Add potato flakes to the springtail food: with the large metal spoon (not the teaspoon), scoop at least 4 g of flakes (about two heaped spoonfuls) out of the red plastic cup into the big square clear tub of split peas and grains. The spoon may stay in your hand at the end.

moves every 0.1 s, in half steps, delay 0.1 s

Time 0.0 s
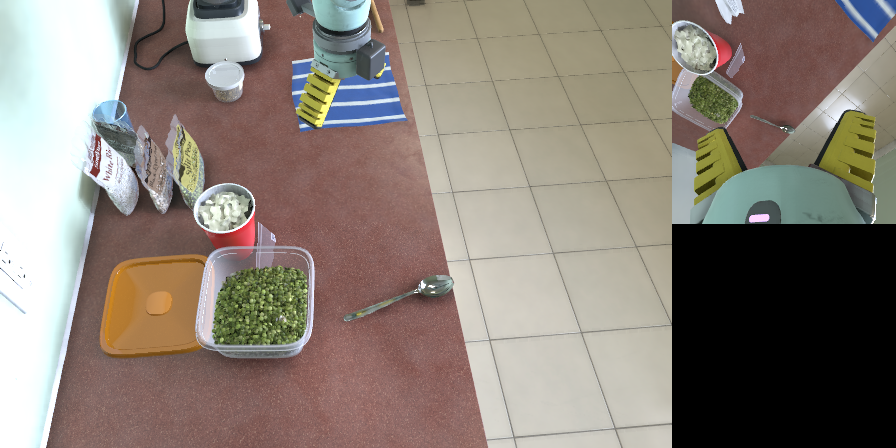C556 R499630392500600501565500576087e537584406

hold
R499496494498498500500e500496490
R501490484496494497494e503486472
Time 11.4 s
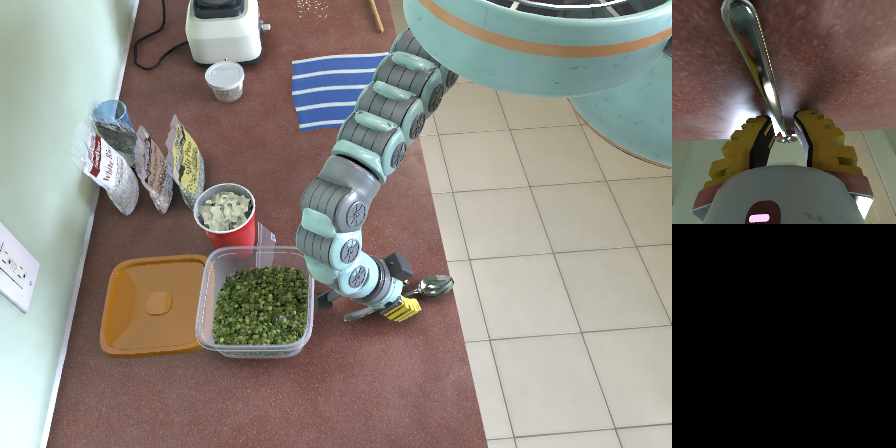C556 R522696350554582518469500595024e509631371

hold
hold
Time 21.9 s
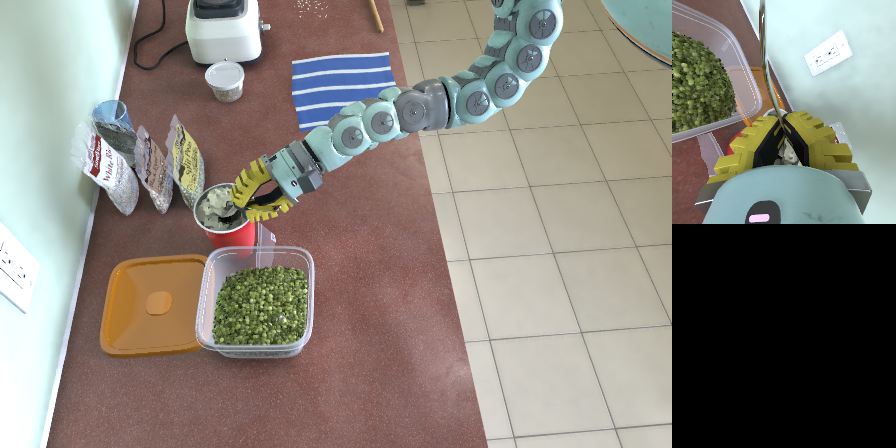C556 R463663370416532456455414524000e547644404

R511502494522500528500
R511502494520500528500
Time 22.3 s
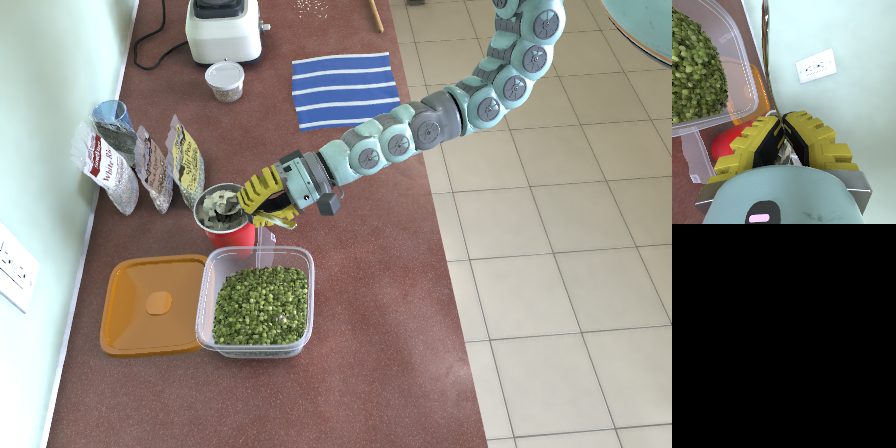C556 R465664369411520460474404509000e551647405

R505494495518502523500
R505488497515500519500
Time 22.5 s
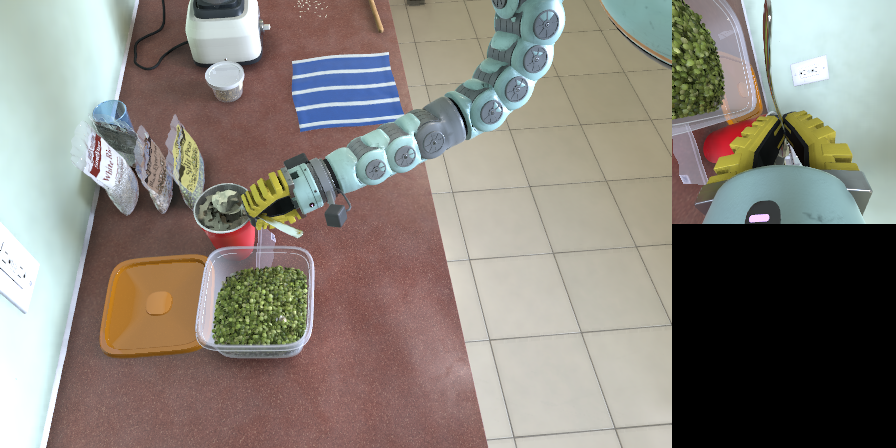C556 R467664368409514462484401502000e552648404

R502484498510500514500
R500482500507500509500
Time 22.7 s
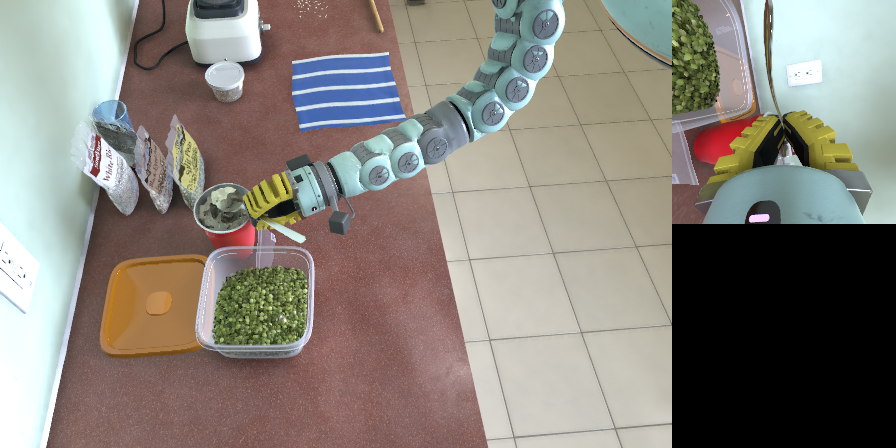C556 R467662367408509463492400495000e553648404

R500486500503500507500
R500492500
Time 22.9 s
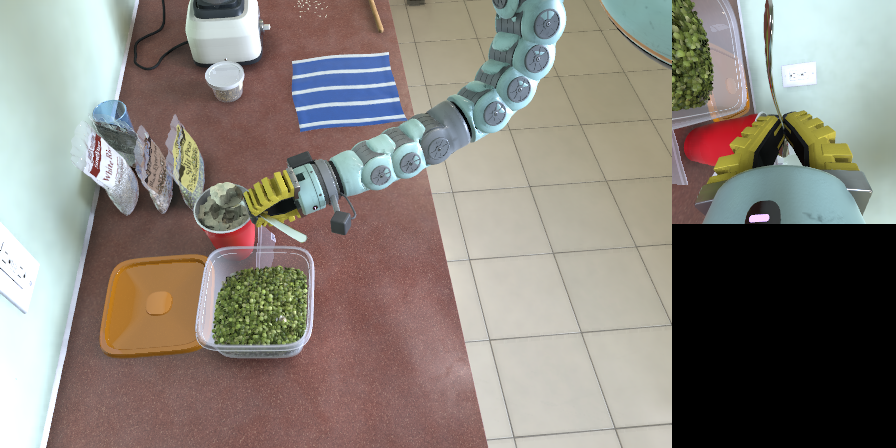C556 R467661367407507463495400493000e553648403

hold
hold
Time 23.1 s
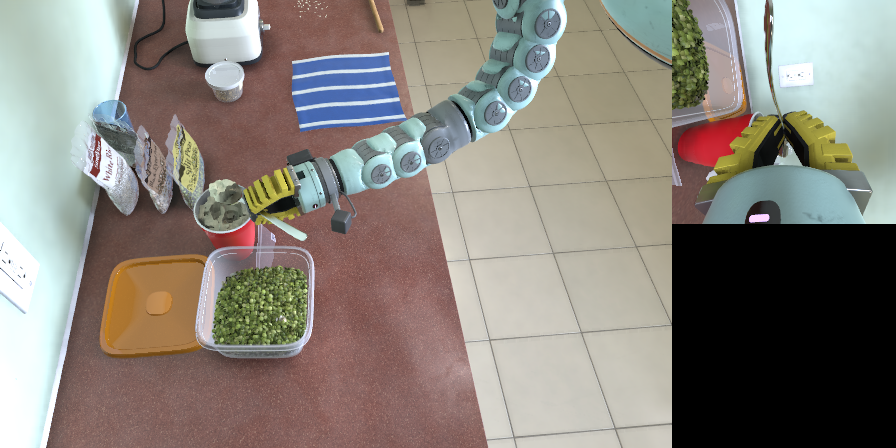C556 R467660367407506463496400493000e553648403

hold
hold
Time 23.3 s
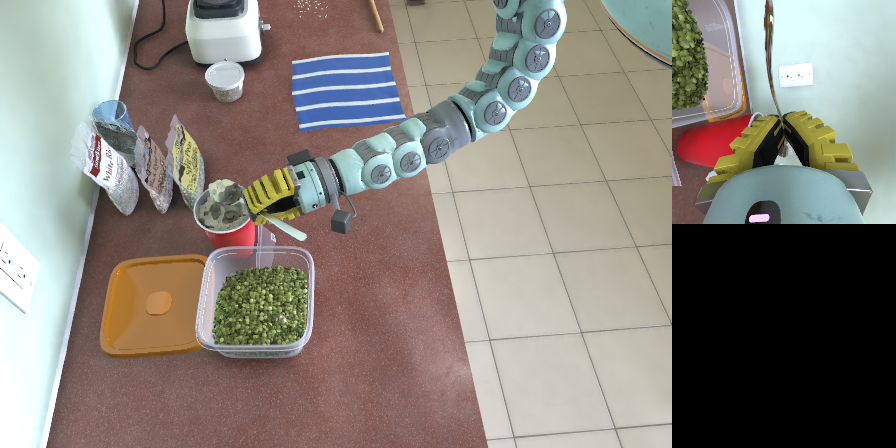C556 R467660367407506463496400493000e553648403

R508500491500496498500
R516500480498494498500
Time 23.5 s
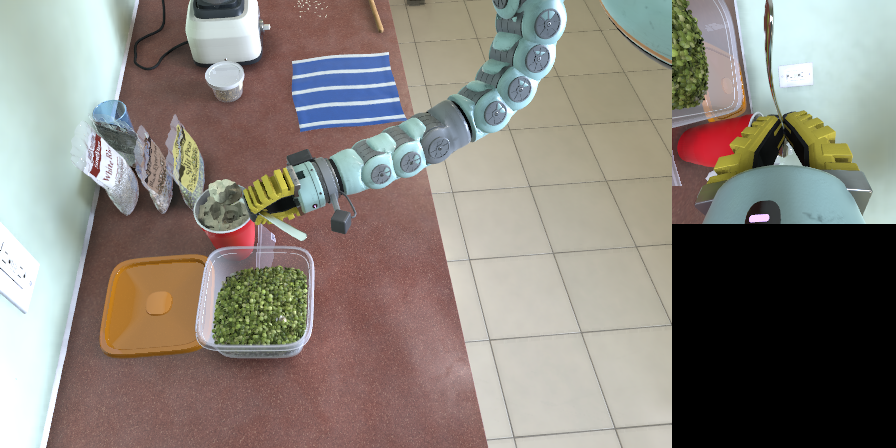C556 R467660367407506463496400493000e553648403

R526500468497490495500
R531500459497488495500
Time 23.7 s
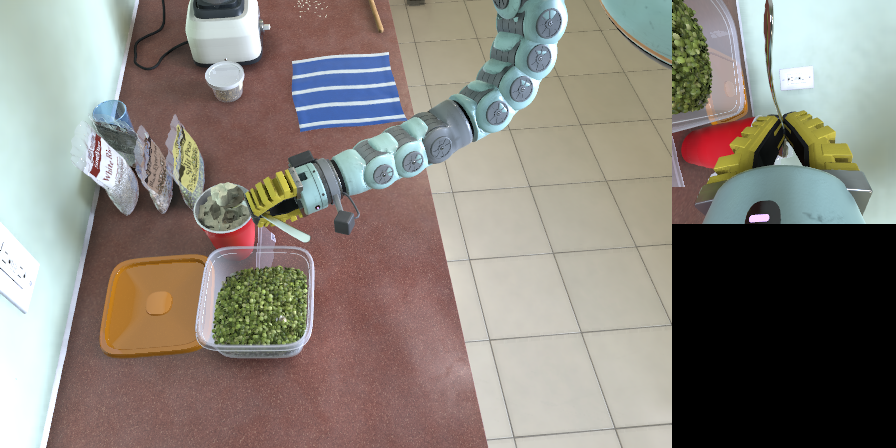C556 R469660365408507461495400493000e554648403

R536500454497486493500
R537500450495484493500
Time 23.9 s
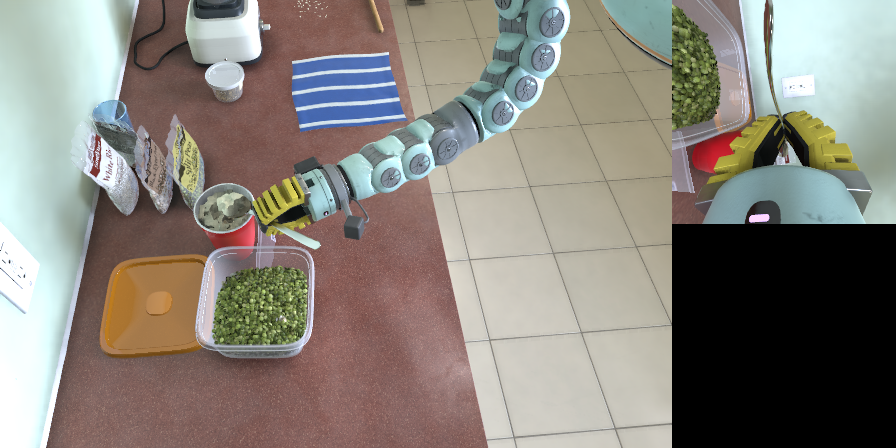C556 R472660361410508457494400495000e556647402

R537500450495482493500
R537500450495482493500
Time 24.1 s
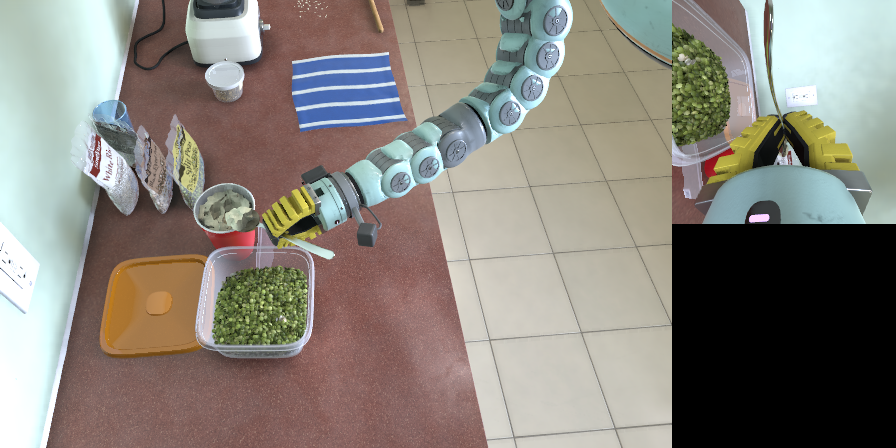C556 R476660355413510452491400496000e557647402

R537498452495484491500
R534498453495484491500
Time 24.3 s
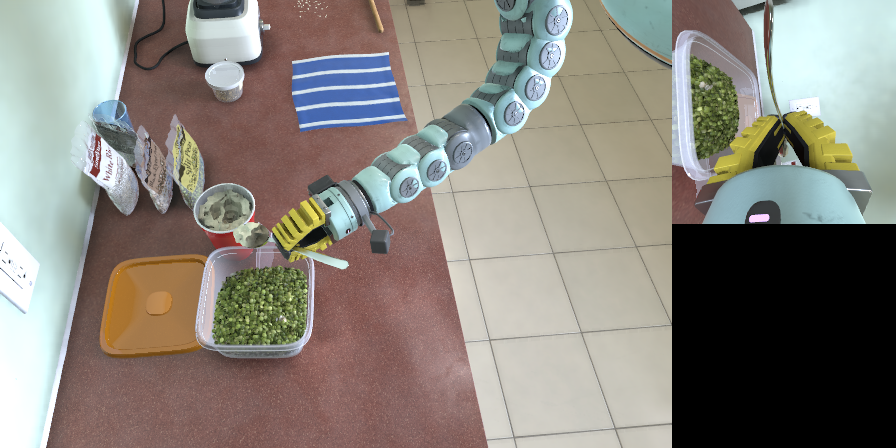C556 R480660350417511446488401497000e558647401

R530498456496486489500
R525496464494488485500
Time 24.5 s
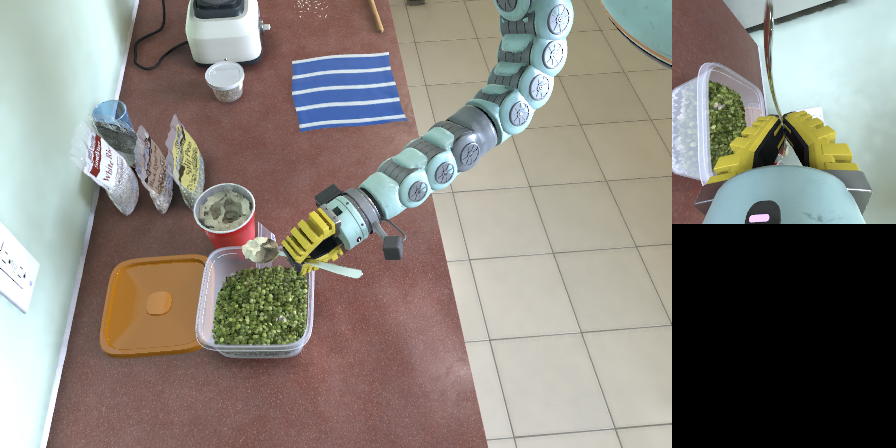C556 R484660345420513441485401498000e559646400

R512492478492492478500
R498490489491494472500
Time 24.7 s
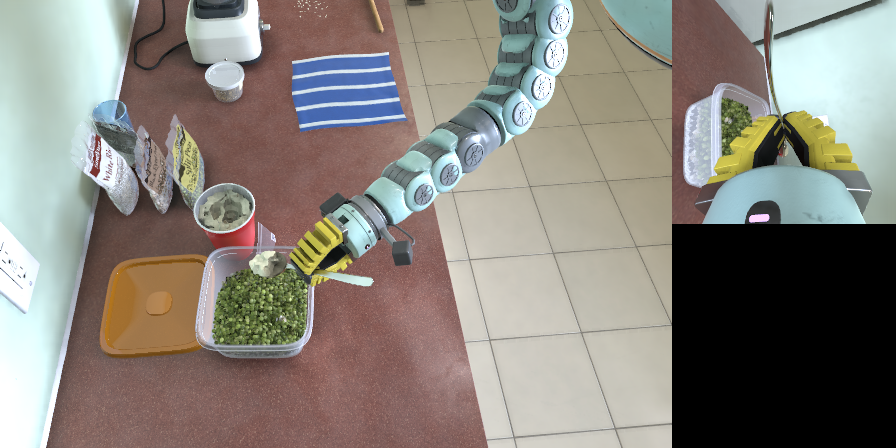C556 R487659340424516437480402499000e559645399

R488490500489496468500e490480488
R485490504488500465500e489476484
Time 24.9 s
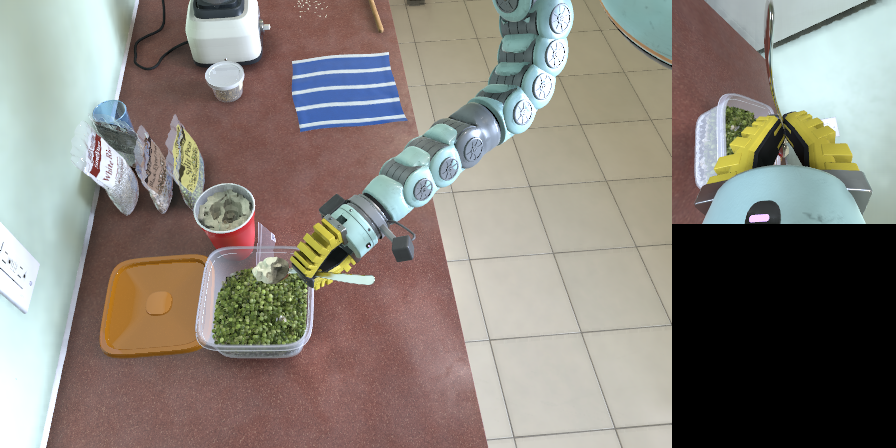C556 R487658339427521435470405502000e558644398

R481490507488500465500e482474485
R479492506490500466500
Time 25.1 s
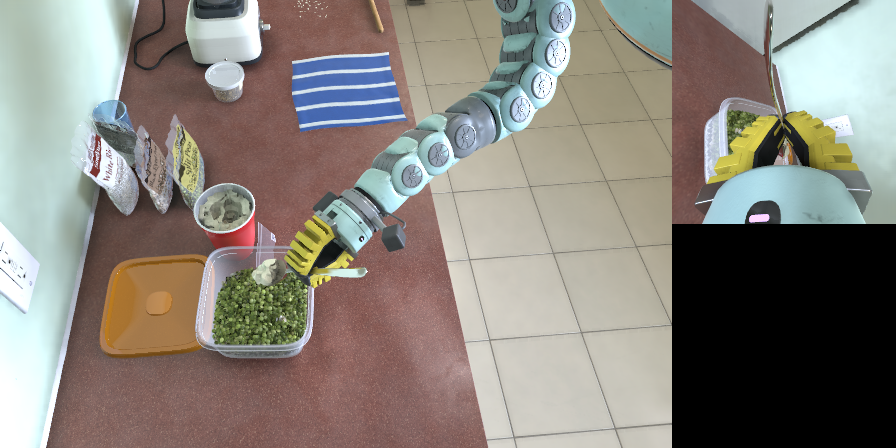C556 R485657340431527433458409507000e557642397

R479494506488500465500
R476494508488500465500
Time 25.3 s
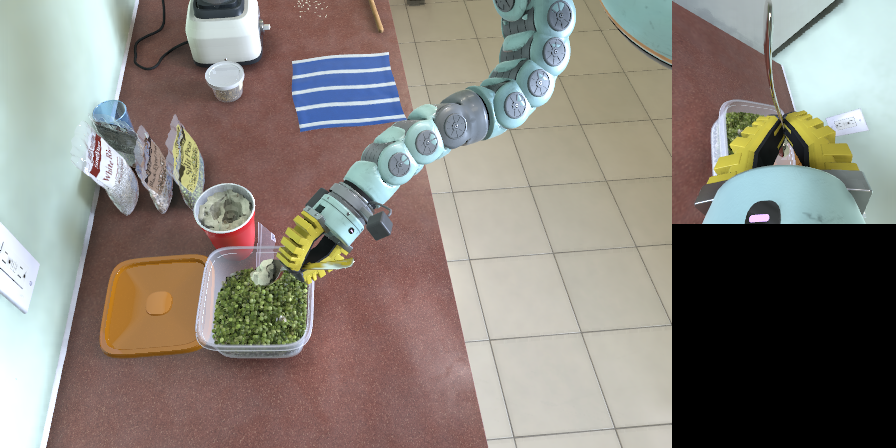C556 R483656340434533432447416510000e555639395

R474492510488498465500
R474492508488498465500
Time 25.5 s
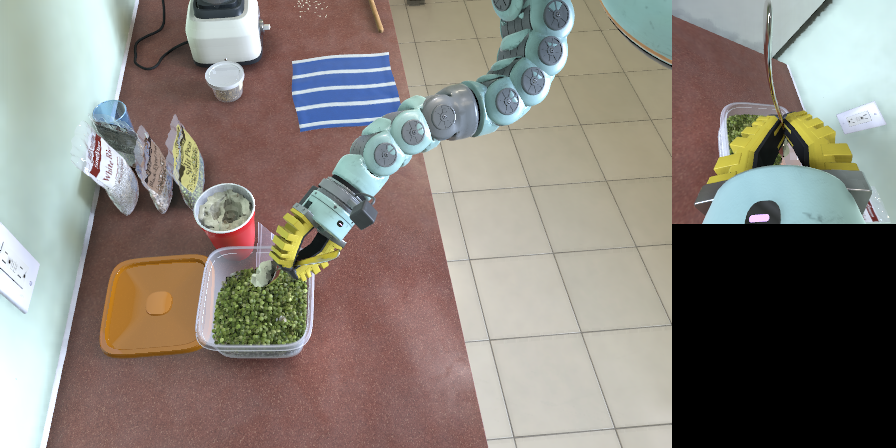C556 R481656341439538430436424514000e551636394

R476492508488500465500
R478492508488500463500
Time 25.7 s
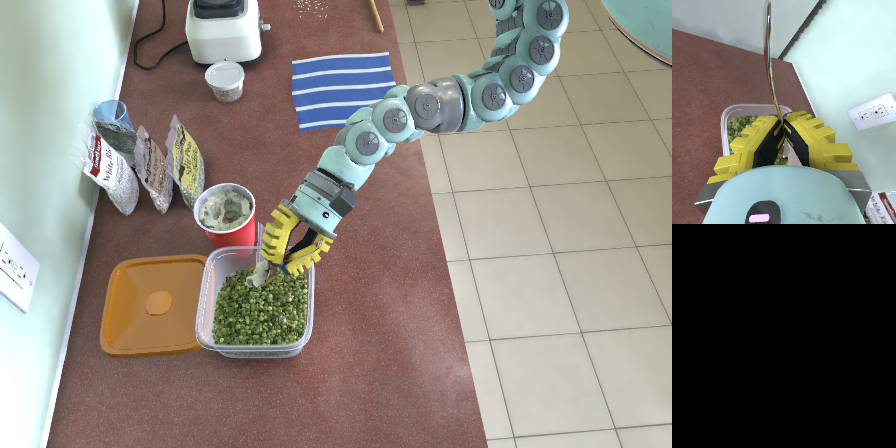C556 R478655342445542428427434517000e547634393

R478494508488498463500
R477494506488498465500
